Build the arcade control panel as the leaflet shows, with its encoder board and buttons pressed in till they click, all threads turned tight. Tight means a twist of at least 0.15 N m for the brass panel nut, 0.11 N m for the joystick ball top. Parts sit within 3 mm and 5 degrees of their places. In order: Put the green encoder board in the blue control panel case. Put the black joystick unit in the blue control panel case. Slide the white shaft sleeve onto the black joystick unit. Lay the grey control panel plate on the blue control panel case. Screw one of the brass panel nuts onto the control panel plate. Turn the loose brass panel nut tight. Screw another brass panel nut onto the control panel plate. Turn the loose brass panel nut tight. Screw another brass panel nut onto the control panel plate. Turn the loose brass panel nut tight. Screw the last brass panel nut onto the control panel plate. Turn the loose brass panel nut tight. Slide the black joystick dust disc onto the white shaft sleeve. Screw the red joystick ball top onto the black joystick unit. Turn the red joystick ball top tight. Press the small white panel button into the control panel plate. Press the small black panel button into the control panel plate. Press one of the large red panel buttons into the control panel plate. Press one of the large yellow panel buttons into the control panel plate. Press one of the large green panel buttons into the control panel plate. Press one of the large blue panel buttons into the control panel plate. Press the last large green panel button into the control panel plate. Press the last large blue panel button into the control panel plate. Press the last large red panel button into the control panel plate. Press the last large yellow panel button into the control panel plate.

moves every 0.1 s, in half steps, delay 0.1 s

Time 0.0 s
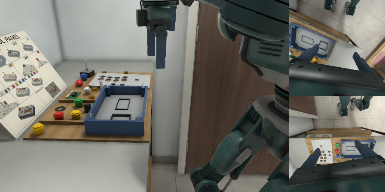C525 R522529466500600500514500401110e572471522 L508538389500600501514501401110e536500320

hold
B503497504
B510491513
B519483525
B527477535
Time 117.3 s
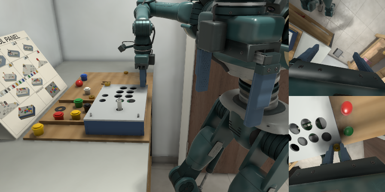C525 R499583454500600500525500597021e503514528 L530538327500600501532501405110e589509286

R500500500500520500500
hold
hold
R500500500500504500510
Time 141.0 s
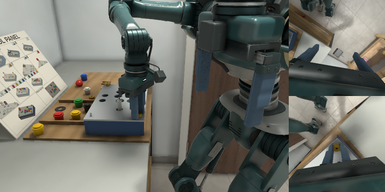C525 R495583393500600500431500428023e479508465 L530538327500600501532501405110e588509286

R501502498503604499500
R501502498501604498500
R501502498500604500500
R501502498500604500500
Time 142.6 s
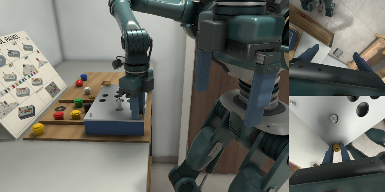C525 R495583393500600499567500575023e481501463 L530538327500600501532501405110e588509286

R500502500503542499506
hold
hold
R500500500500474500500
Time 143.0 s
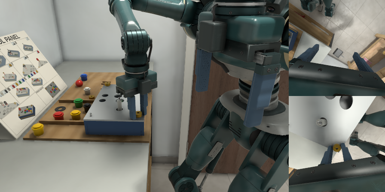C525 R495583393501600500579499561029e481501462 L530538327500600501532501405110e588509286

R500500500500430500500
R500500500500398500500
R498500499498388499500e498506504
R500500500498388499500
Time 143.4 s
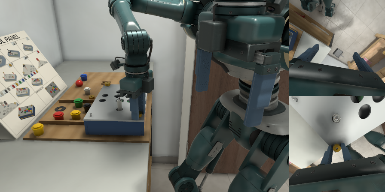C525 R495583393501600500526499597029e481503463 L530538327500600501532501405110e588509286

R499500502498388499500
R500500500498386499500
R500500500499388502500
R500500500499388502500
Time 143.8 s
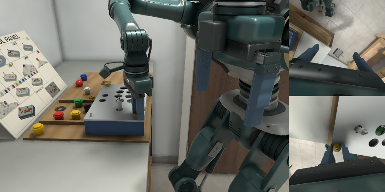C525 R495583393500600500446500584029e480505464 L530538327500600501532501405110e588509286

R500500500500388500500e499504502
R500500500498388499500
R500500500498388499500
R500500500500386500500
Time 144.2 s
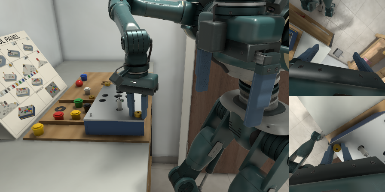C525 R495583393501600500401500516029e480507464 L530538327500600501532501405110e588509286

R500500500500388500500e499500502
R500500500500388500500
R500500500498388499500
R500500500498386499500
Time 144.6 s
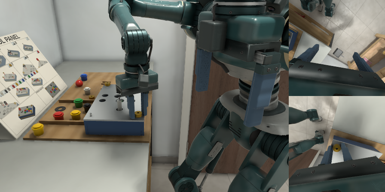C525 R495583393500600500422500438029e479508464 L530538327500600501532501405110e588509286

R500500500500386500500
R500500500500388500500e500500500
R500500500500388500500
R500500500498388499500
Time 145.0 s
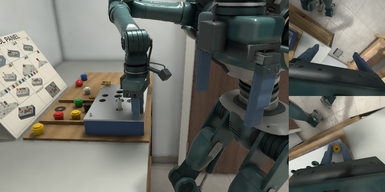C525 R495583393500600500494500400029e479509465 L530538327500600501532501405110e588509286

R500500500498388499500
R500500500500388500500e499500502
R500500500500386500500
R500500500500386500500
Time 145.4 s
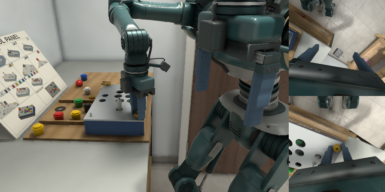C525 R495583393500600500570500429029e479510465 L530538327500600501532501405110e588509286

R500500500500388500500
R500500500500412500500
R500500500498458499500
hold
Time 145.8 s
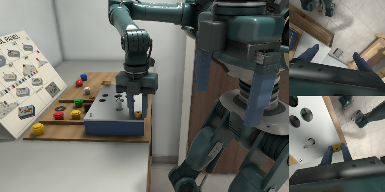C525 R495583393501600500598499481029e479512465 L530538327500600501532501405110e588509286

R500500500500500500500
hold
R500500500500500500484
hold
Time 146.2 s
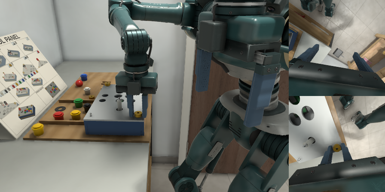C525 R495583393501600500598499482024e479512465 L530538327500600501532501405110e588509286

hold
hold
R500500500500524500500
R500500500502570501500e501490498
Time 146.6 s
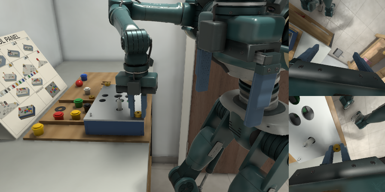C525 R495583393501600500597499475023e479512465 L530538327500600501532501405110e588509286

R500500500502602501500
R500500500502610501500
R500500500502612501500
R500500500502612501500
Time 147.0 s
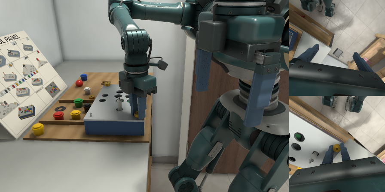C525 R495583393501600500551500414023e479510465 L530538327500600501532501405110e588509286

R500500500503612499500e501492498
R500500500503614499500
R500500500503614499500
R500500500502612501500
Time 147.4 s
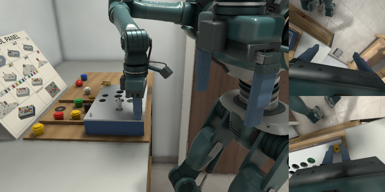C525 R495583393501600500470500405023e479509465 L530538327500600501532501405110e588509286

R500500500503612499500
R500500500503614499500e502488496
R500500500503614499500
R500500500503612499500
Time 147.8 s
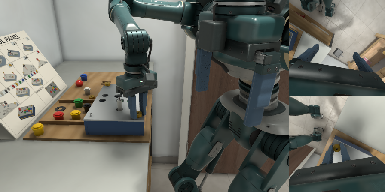C525 R495583393500600499409500458023e480507465 L530538327500600501532501405110e588509286

R500500500503612499500
R500500500503612499500
R500500500501614498500
R500500500501614498500
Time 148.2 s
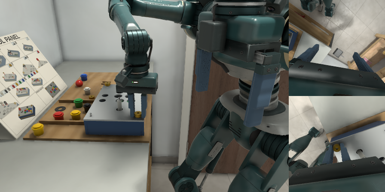C525 R495583393500600500408500540023e480506464 L530538327500600501532501405110e588509286

R500500500501612498500e503490495
R500500500501612498500
R500500500501612498500
R500498500501612498500
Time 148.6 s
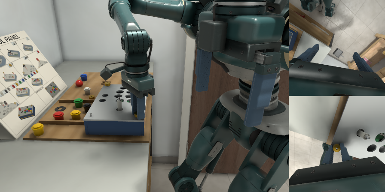C525 R495583393500600500468500595023e480504464 L530538327500600501532501405110e588509286

R500498500503612499500
R500498500502612501500
R500498500502612501500e504482495
R500498500503614499500
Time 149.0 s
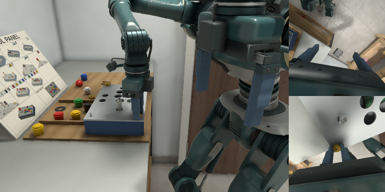C525 R495583393500600499548500588023e481502463 L530538327500600501532501405110e588509286

R500498500503588499510
R500498500502544501506
hold
hold
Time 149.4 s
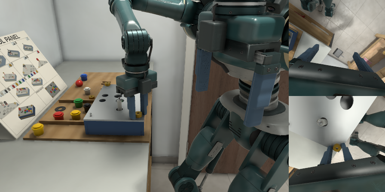C525 R495583393500600500579500561029e481501463 L530538327500600501532501405110e588509286

R500502500501474498500
R500502500501430498500
R500500500498400499500
R500500500498390499500e497508505
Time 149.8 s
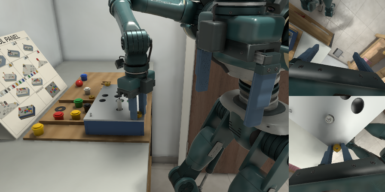C525 R495583393501600500546500589029e481503463 L530538327500600501532501405110e588509286

R500500500500386500500
R500500500499386502500
R500500500497388501500
R500500500498388499500
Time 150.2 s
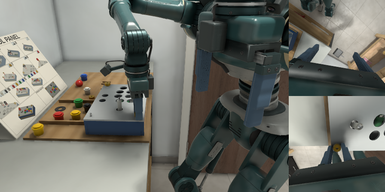C525 R495583393500600500464500593029e480505464 L530538327500600501532501405110e588509286

R500500500500388500500e499502502
R500500500500388500500
R500500500498388499500
R500500500498386499500
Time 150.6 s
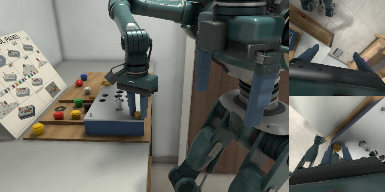C525 R495583393501600500407501536029e480506464 L530538327500600501532501405110e588509286

R500500500498386499500
R500500500499388502500e499502502
R500500500499388502500
R500500500500388500500
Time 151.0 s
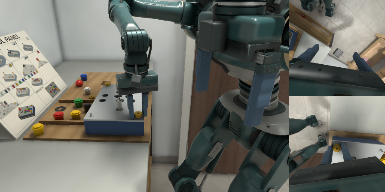C525 R495583393500600500411500455029e480508464 L530538327500600501532501405110e588509286

R500500500498388499500
R500500500498388499500e500502500
R500500500500386500500
R500500500500388500500
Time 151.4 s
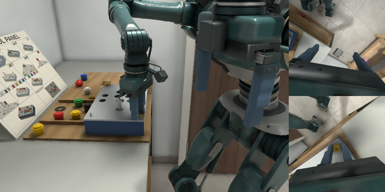C525 R495583393501600500474500403029e479509465 L530538327500600501532501405110e588509286

R500500500498388499500
R500500500498388499500
R500500500500388500500e499502502
R500500500499388502500
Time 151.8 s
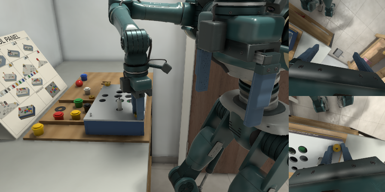C525 R495583393501600500554500416029e479511465 L530538327500600501532501405110e588509286

R500500500499386502500
R500500500500388500500e500498500
R500500500500412500500
R500500500500456500500
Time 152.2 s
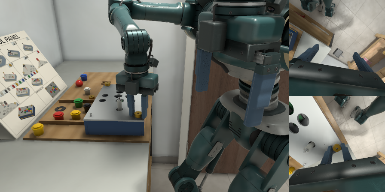C525 R495583393500600500597500477029e479511465 L530538327500600501532501405110e588509286

hold
hold
R500500500500502500484
hold
hold
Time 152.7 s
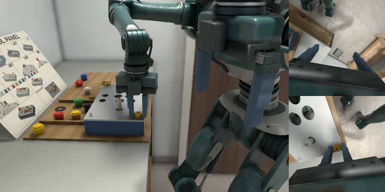C525 R495583393500600500598500482024e479511465 L530538327500600501532501405110e588509286

hold
R500500500500508500500
R500500500500544500500
R500500500500582500500
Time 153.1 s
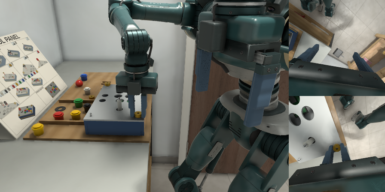C525 R495583393500600500597500476022e479511465 L530538327500600501532501405110e588509286

R500500500500600500500
R500500500500604500500
R500500500500604500500
R500500500500604500500e501494498
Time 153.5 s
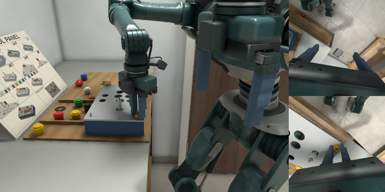C525 R495583393500600500556500417022e479511465 L530538327500600501532501405110e588509286

R500500500501604498500
R500500500503606499500
R500500500502606501500
R500500500502604501500e502490496
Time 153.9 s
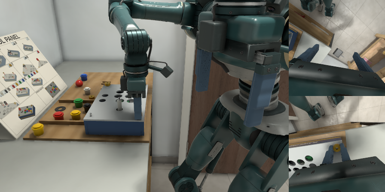C525 R495583393501600500481500402022e479510465 L530538327500600501532501405110e588509286

R500500500502604501500
R500500500502604501500
R500500500500606500500
R500500500500604500500
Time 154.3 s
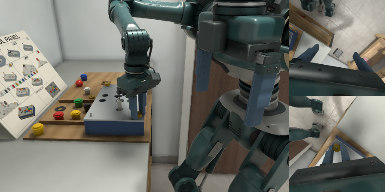C525 R495583393500600500418500443022e479508465 L530538327500600501532501405110e588509286

R500500500501606498500
R500500500501606498500e502490496
R500500500503604499500
R500500500503604499500
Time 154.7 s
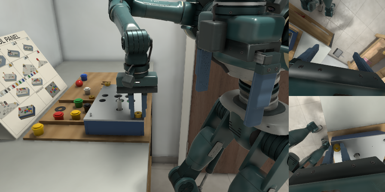C525 R495583393500600500401500517022e480507464 L530538327500600501532501405110e588509286

R500500500500606500500
R500500500500606500500
R500502500500604500500
R500502500502598501500
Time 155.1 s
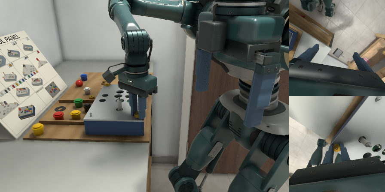C525 R495583393500600500442500581021e480506464 L530538327500600501532501405110e588509286

R500502500500564500500
hold
hold
hold
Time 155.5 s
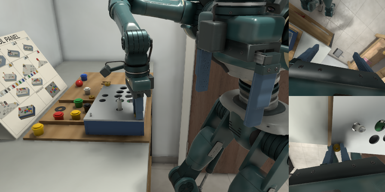C525 R495583393500600500474500597021e480505464 L530538327500600501532501405110e588509286

R500500500500504500510
R500500500500504500508
hold
hold
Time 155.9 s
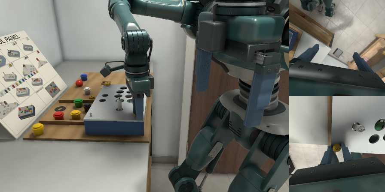C525 R495583393500600500476500597029e480505464 L530538327500600501532501405110e588509286

hold
hold
R500488500
R497474503500496500505
R482452520500482500500e504470528
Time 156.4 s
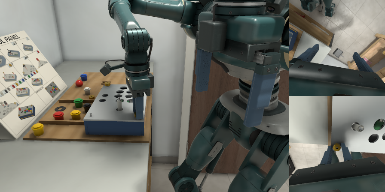C525 R495581394500600500475500597032e480504465 L530538327500600501532501405110e588509286

R465436543500464500500
R448448564500446500500
R437472579500434500500
R432492585500428500500
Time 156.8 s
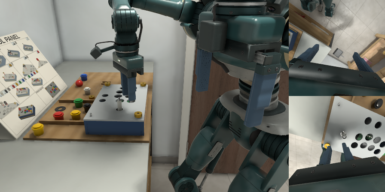C525 R484570406500600500442500581034e481500480 L530538327500600501532501405110e588509286

R431504587500426500500
R431516587502426501500
R430522585502426501500e517518567
R432524585502426501500e520518562
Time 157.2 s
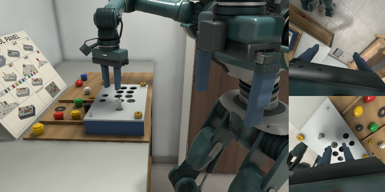C525 R469573425500600501408500539034e484505498 L530538327500600501532501405110e588509286

R430524585500426500500e522520558
R431526587500426500500e520524551
R433526584500426500500e518520541
R437540579500430500500e514522531
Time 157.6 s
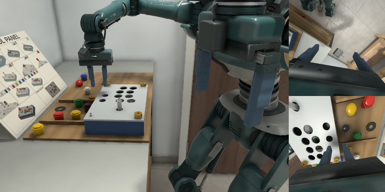C525 R454578444500600501401501486034e489509509 L530538327500600501532501405110e588509286

R444552569499438502500e511522523
R460554550501456503500e507520514
R475542530501474503500e499520502
R490524513500488500500
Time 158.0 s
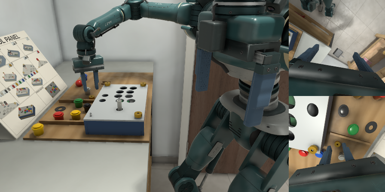C525 R446589456500600501411500453034e490514512 L530538327500600501532501405110e588509286

R497508503500496500500
R501500498
hold
R501502498
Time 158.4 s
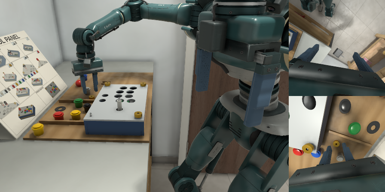C525 R445590456500600501412500452034e490515512 L530538327500600501532501405110e588509286

R503514499
R504526500500502500500
R503534499
R500534500
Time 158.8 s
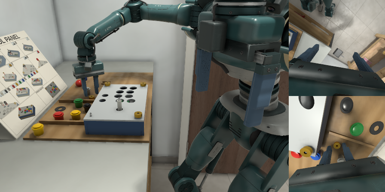C525 R446595456500600501412500453034e490517512 L530538327500600501532501405110e588509286

R500522500
hold
R500500500
R500500500500500500466
hold
